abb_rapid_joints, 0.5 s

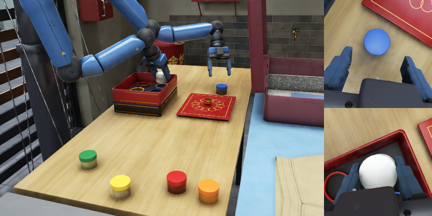R joints -45 8 103 17 -84 -30, 381 179 109, 11 51 -85, 98 -21 -1, 52. L joints 25 32 63 32 -96 -91, 615 340 89, 19 -49 -85, -93 -37 0, 78. Torso joints 711. Base. Camera 835 -1091 526, -31 86 -39, 94 33 -4
T_ROB_R: MoveAbsJ [-45.4,7.6,103.4,16.5,-84.1,-29.9], vmax, fine, tool0;
T_ROB_R: g_MoveTo 51.8;
T_ROB_L: MoveAbsJ [25.3,32.2,62.9,31.7,-96.2,-90.5], vmax, fine, tool0;
T_ROB_L: g_MoveTo 78.4;
Set_torso [711.0];
Set_base [0.0,0.0,0.0];

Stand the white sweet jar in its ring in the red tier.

T_ROB_R: MoveAbsJ [-45.3,6.8,99.4,16.8,-79.6,-31.3], vmax, fine, tool0;
T_ROB_R: g_MoveTo 66.8;
